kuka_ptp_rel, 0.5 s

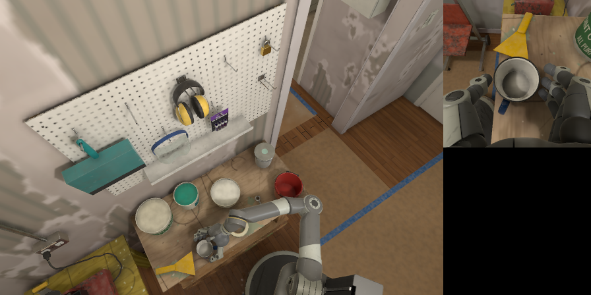R joints 86 100 104 128 -102 77 57, 548 -14 68, 42 54 -73, 79 -61 0, 102, tips 0 -64 176, 30 61 178, 0 61 178, -30 61 178. Torso joints 703. Camera 317 129 1519, 23 -43 -87, -92 -38 -6

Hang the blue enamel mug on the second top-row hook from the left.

PTP_REL {A1 -0.14, A2 0.40, A3 -0.90, A4 0.06, A5 -0.72, A6 -0.58, A7 0.25}
GRIP(102.7)
SET_torso({t1 -1.6})
